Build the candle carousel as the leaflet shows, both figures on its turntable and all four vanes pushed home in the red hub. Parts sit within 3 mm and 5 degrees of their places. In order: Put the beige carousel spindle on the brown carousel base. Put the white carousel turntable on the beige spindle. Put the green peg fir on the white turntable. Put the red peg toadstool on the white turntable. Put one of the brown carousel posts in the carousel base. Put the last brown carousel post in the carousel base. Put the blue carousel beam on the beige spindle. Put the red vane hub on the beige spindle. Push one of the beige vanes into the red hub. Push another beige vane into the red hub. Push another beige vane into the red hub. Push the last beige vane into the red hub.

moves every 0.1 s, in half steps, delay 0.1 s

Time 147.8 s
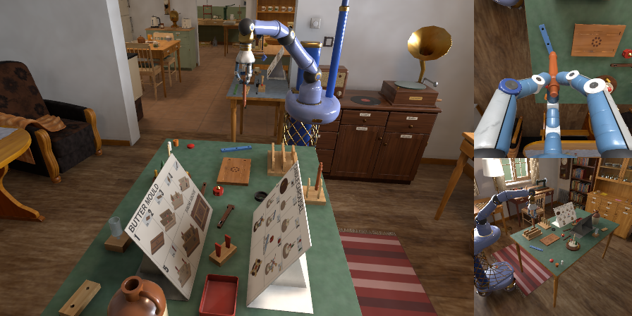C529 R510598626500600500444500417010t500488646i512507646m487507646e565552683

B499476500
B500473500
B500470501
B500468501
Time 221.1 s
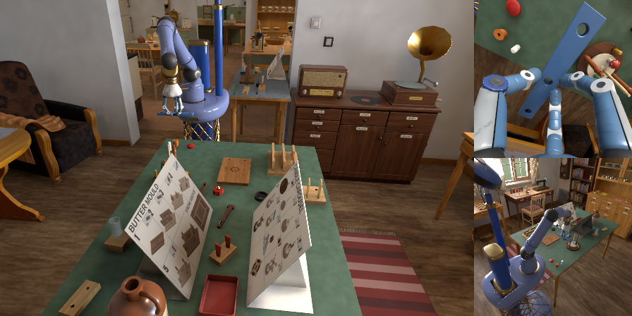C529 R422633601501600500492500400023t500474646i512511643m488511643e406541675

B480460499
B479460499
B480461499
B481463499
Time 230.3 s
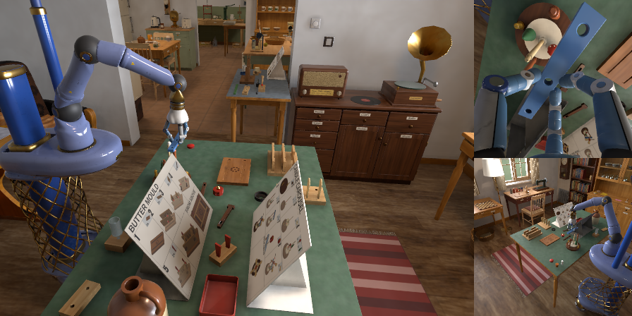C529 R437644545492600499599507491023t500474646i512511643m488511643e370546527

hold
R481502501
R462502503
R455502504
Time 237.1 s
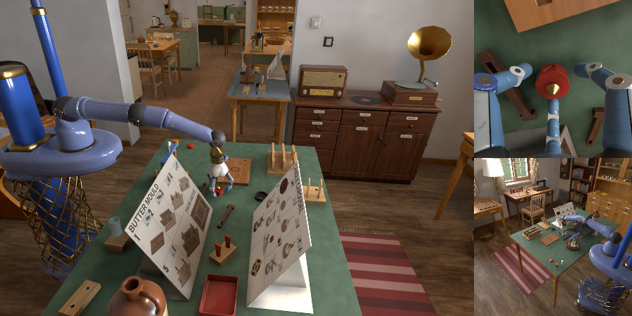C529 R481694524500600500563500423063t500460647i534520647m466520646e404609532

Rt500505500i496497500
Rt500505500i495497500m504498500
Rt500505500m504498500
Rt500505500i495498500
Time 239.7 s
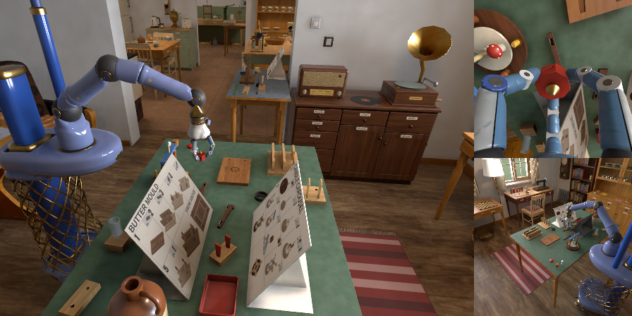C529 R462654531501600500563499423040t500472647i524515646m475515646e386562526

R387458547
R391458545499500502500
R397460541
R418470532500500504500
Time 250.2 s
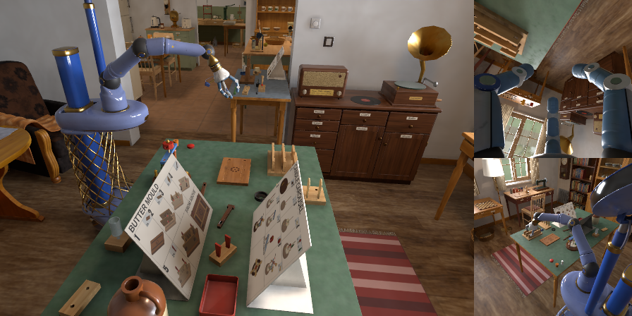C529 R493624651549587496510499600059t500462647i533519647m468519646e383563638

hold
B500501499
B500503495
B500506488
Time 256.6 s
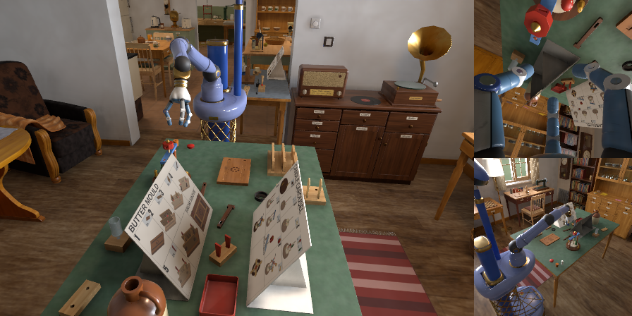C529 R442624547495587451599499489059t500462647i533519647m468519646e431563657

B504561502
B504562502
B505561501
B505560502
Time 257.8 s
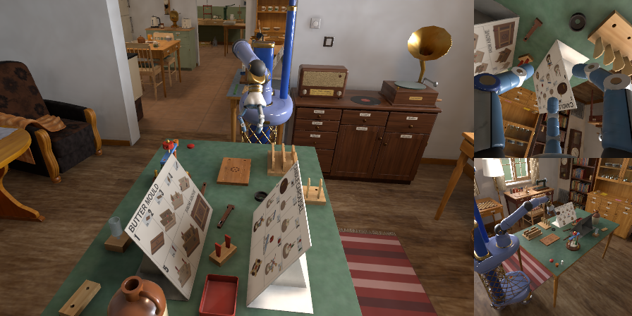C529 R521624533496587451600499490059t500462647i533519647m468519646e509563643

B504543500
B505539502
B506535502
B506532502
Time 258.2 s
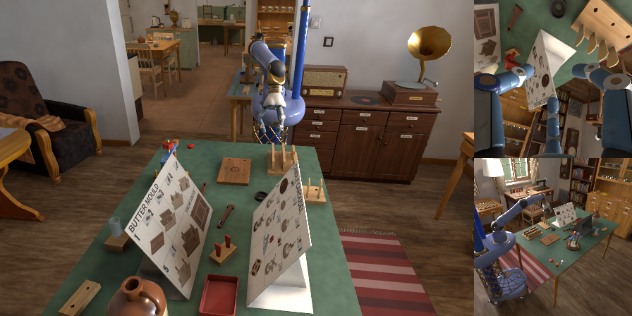C529 R541623531496587451600499491059t500462647i533519647m468519646e528563641

B507529504
B508525504
B508521503
B508517504
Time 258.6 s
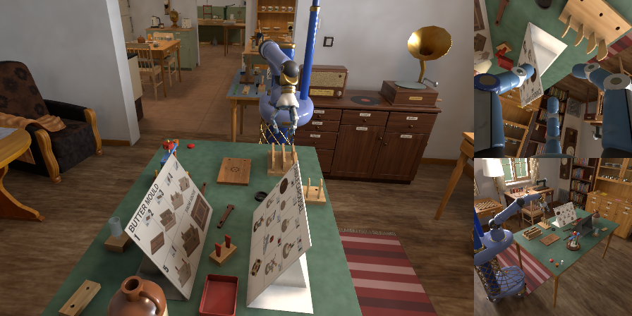C529 R553623530496587451600500490059t500462647i533519647m468519646e540563640

B508512503
B509508504
hold
hold
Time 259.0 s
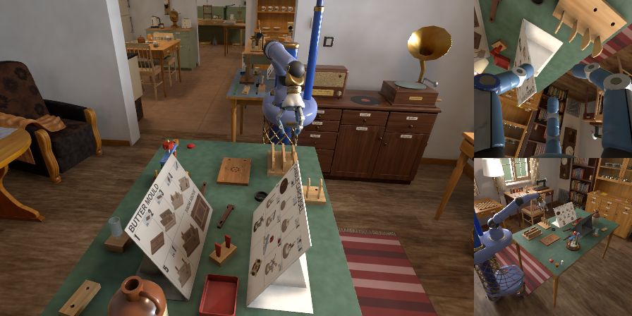C529 R558623530496587451600499490059t500462647i533519647m468519646e545563640

hold
hold
hold
hold
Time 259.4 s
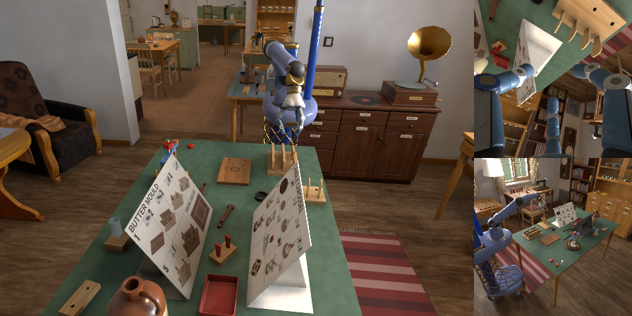C529 R558623530496587451600499490059t500462647i533519647m468519646e546563640

hold
hold
hold
hold
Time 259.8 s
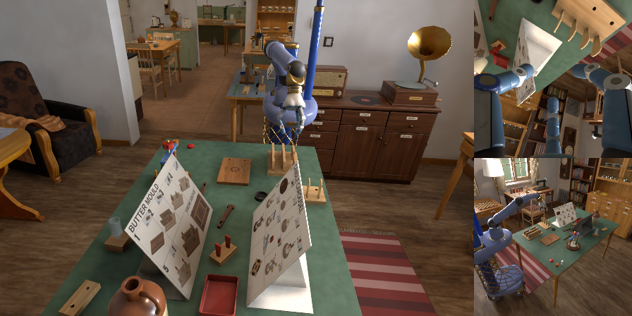C529 R559623530496587451600499491059t500462647i533519647m468519646e546563640

R494528495t500505500i496498500m503499501 B499500499
R496554491t500511500i492495500m508496501
R494582490t500513499i490494500m510494500
R486602488t500513500i489494500m511493500
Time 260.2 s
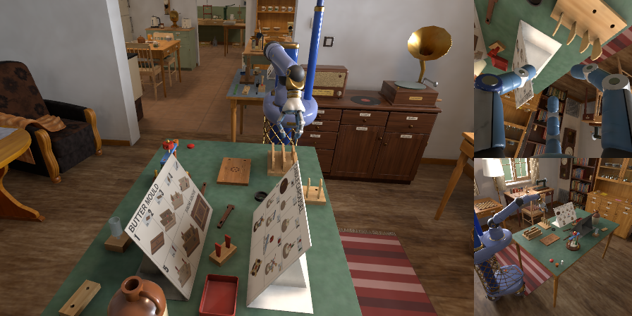C529 R558629529496587451600499491051t500467647i529517647m470517647e546565638

R481608488t500506500i495497500m505497500
R490606488t500504500i495497500m505497500
R493584492t500503499i496498499m504498499
R492556494t500508497i491495496m509495496e493532487
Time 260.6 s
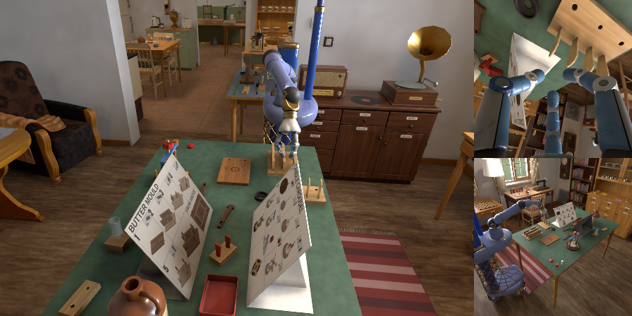C529 R556652526496587451600499491030t500479647i520512647m479512647e544574633

R496530495t500502499i498499499m502499499
R498510499t500498501i501500501m499500501
hold
Rm499501501
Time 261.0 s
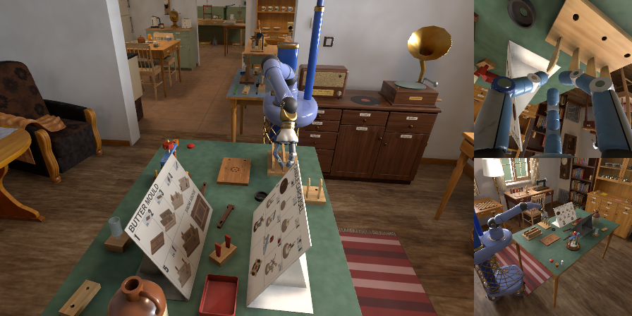C529 R554660525496587451600499491020t500482646i516509645m484509646e543578631

hold
hold
R498500499
hold
R499502497
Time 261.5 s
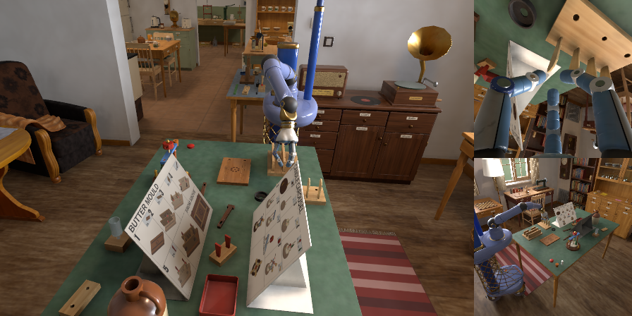C529 R554660526496587451600499491023t500480647i517510646m483510646e543578632

hold
hold
hold
R500522487
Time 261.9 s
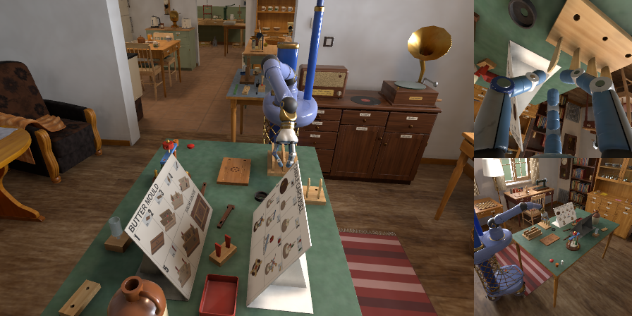C529 R554660525496587451600499491023t500480647i517510646m483510646e543579631

R501544471
R502552467
R499548472
R498542478
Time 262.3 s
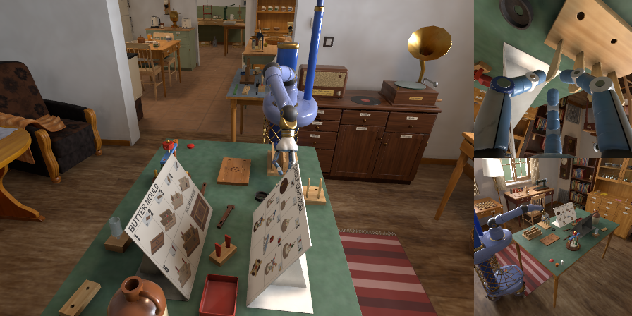C529 R554669520496587451600499491023t500480647i517510646m483510646e545587627

R497534480
R499520488
hold
hold
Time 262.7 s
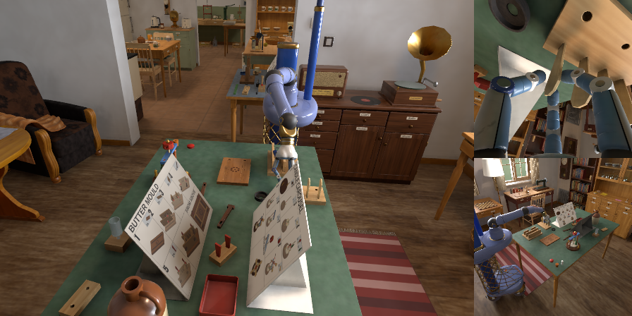C529 R554675517496587451600499491023t500480647i517510646m483510646e547595624

R498500499
hold
Rt500503500i498499500m502499500
Rt500505500i496498500m504497500
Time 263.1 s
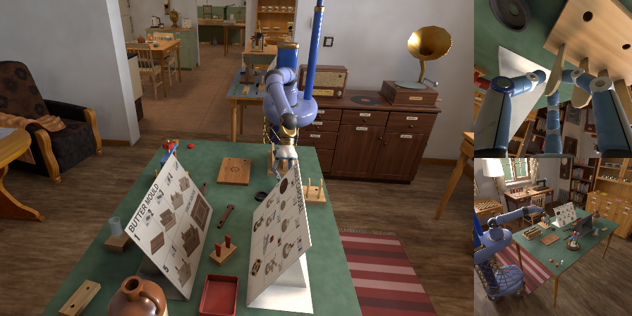C529 R554675517496587451600499491023t500480647i517510646m483510646e547595624

R500500500502500501500t500505500i496498500
Rt500505500i496498500m504497500
Rt500505500i496498500m504498500
Rt500505500i496498500m505498500
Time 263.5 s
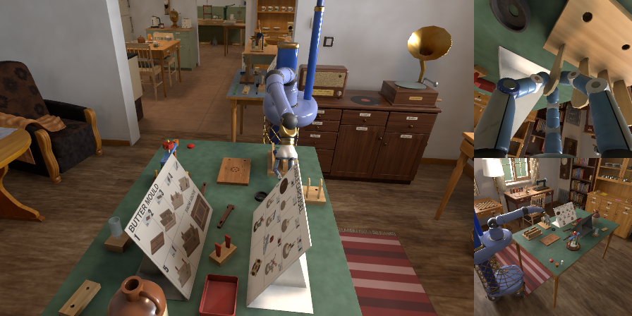C529 R554675517496587451600500491012t500487647i513507647m487507647e548595624

Rt500505500i496497500m505498500
Rt500500499i495497500m500499500
Rt500502499i499499499m501498499
Rt500507497i494496496m507495496
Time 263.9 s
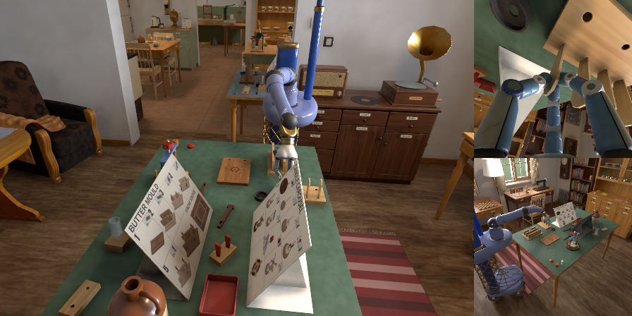C529 R554675517496587451600500491007t500488647i509506647m490506647e548595624

Rt500513494i489493492m513492492
Rt500515492i485490489m516490489
Ri487490491m513490491
hold
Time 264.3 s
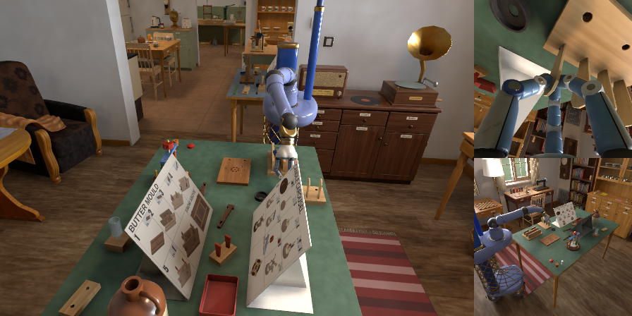C529 R554675517496587451600500491001t500491647i506505645m494506645e548595624

hold
R500472500
R500442500499500502500
R503412504503498508500
R507400508507496517500i488490492m511489492
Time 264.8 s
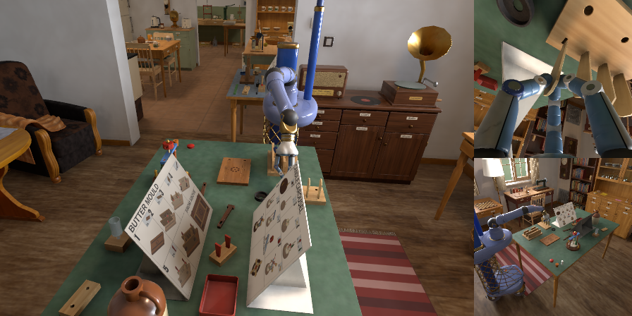C529 R554668517495587451600500491001t500491647i506505645m494505645e548591625

R517418516514490534500
R519448524519486550500
R522472527522484557500e569482489
R522484527523484559500i487491491m513491491e570496487
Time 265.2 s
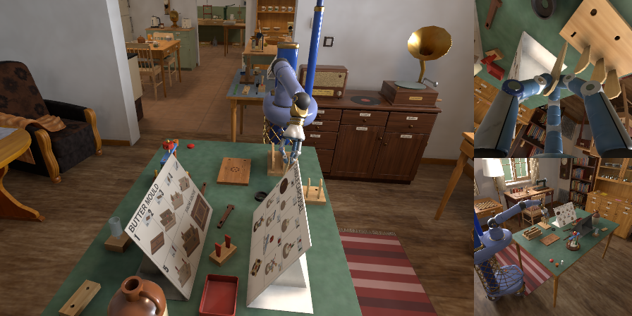C529 R556652520477588458597525499001t500490647i506505645m494505645e557580625

R521492529522484561500e573502486
R523498530522484561500
R523502530522484561500
R523504530523484559500
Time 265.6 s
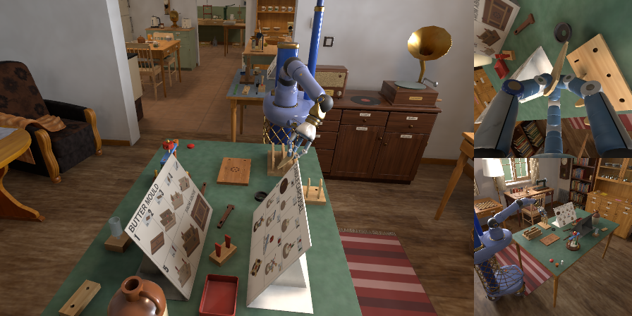C529 R560649527445577466576562517001t500491647i506505645m494505645e572580623

R521504529523484559500
R520504531522486561500
R520506531521486559500
R519506528520486556500
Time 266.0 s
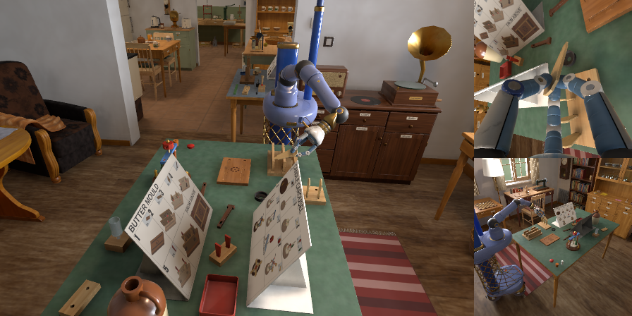C529 R563649534420552469540584537001t500491647i506505645m494505645e586583622

R513504523515488544500e533524497
R510502516511492531500
R505502507507496517500
R502502501
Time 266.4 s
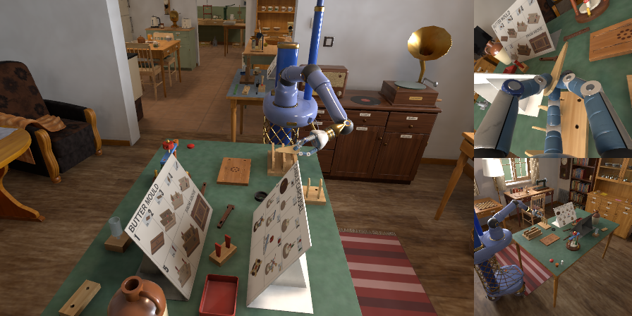C529 R566648539410528466508586550001t500491647i506505645m494505645e593588622

hold
hold
hold
R500500500 B500496500
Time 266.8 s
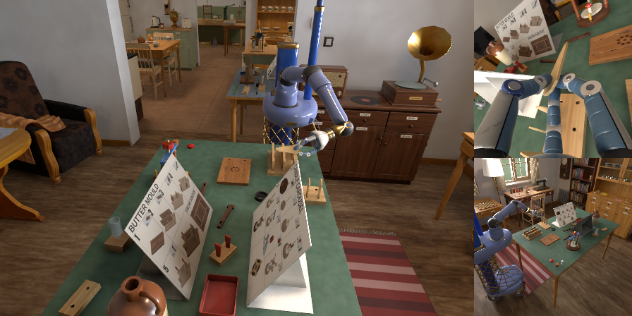C529 R566649539409525466505586551001t500491647i506505645m494505645e594588622

B501487500
B501478500
B501470500
B502463500
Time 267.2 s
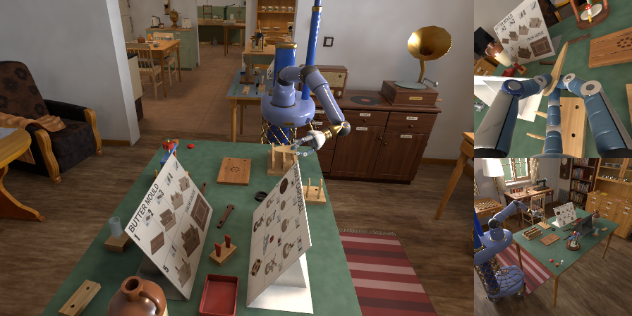C529 R561649539409525466505586551001t500491647i506505645m494505645e589588622

B503455500
B503449500
B504444501
B505441501
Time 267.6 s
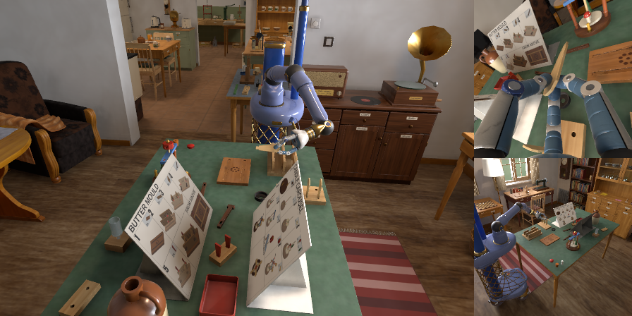C529 R542649541409525466505586551001t500491647i506505645m494505645e570588624

B506439501
B504436495
B504435494
B506436492
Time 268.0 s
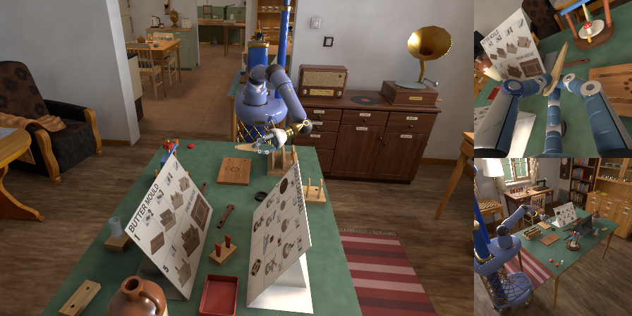C529 R518649543410525465504586551001t500491647i506505645m494505645e545588626

B505439494
B505443493
B505449493
B504456494
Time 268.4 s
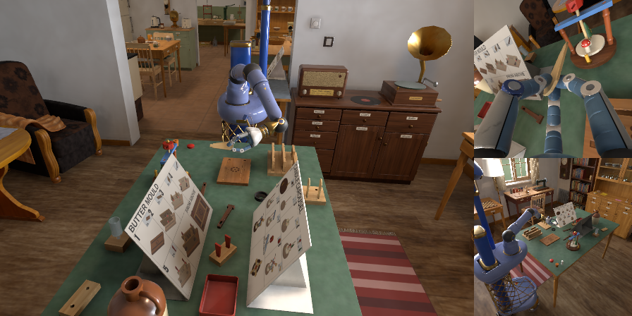C529 R491648545410526465505586551001t500491647i506505645m494505645e519589627

B502465497
B500474500
B498483501
B498491501
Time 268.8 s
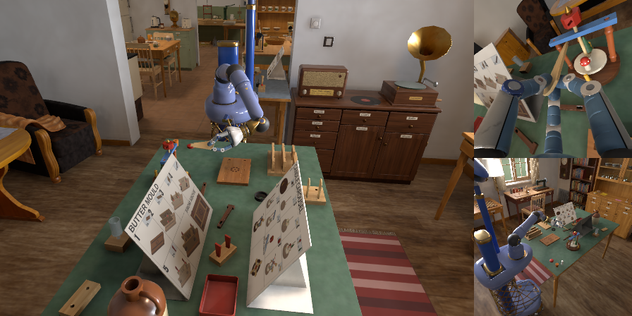C529 R471648545410526466505586550001t500491647i506505645m494505645e502591626

hold
hold
hold
hold
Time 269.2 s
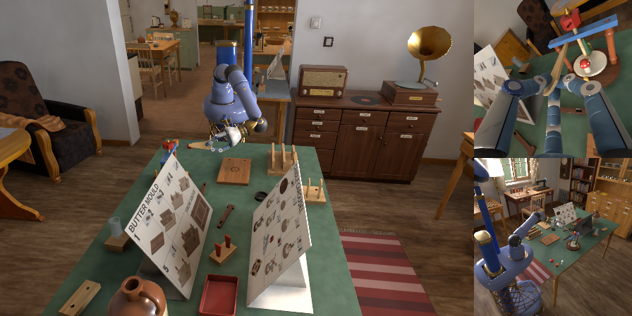C529 R470648545410525466505586551001t500491647i506505645m494505645e500592627

hold
hold
hold
R486502493496496507500
R469502490493494514500
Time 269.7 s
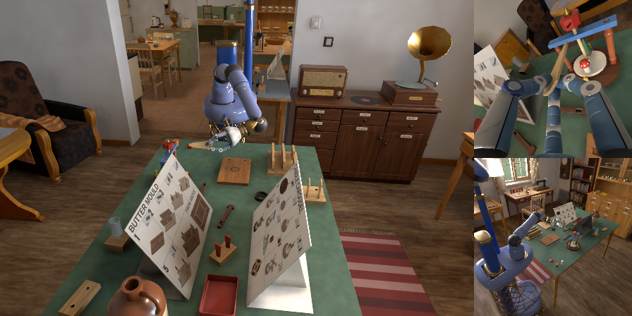C529 R470648545410525466505586551001t500491647i506505645m494505645e500591627

R455508495494496511500
R452514497
R455514499
R463514501
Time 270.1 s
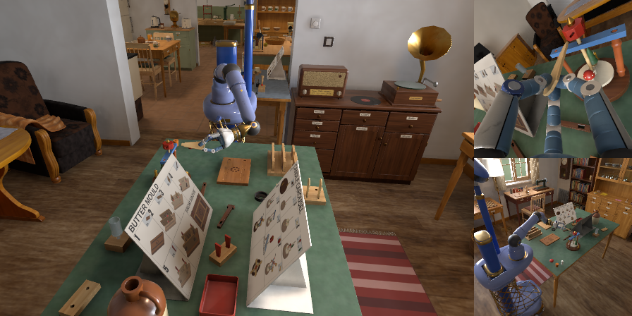C529 R461649545409518462497588547001t500491647i506505645m494505645e497590626

R481510497
R496506495
hold
hold
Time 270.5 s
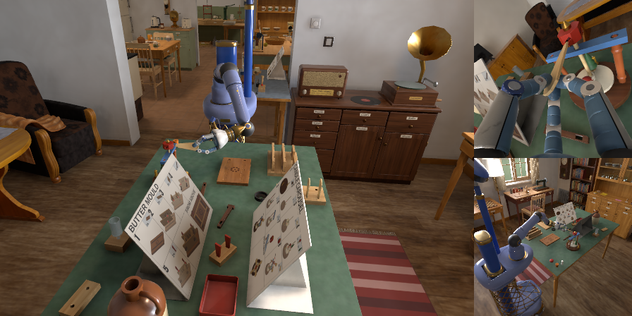C529 R455650545409518462498588547001t500491647i506505645m494505645e494589626

hold
hold
R503504495
R506506492
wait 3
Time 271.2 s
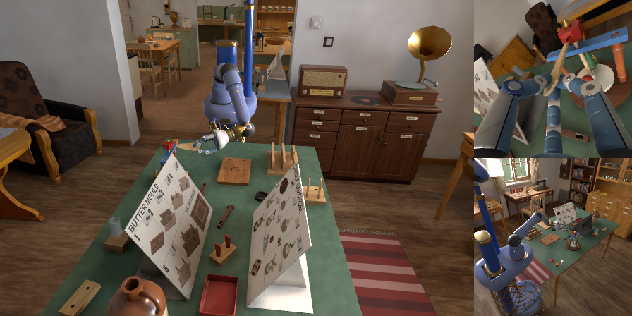C529 R456650545409518462498588547001t500491647i506505645m494505645e494590626

R497504496499500502500
R492504498497500501500
R489504499
R490502497
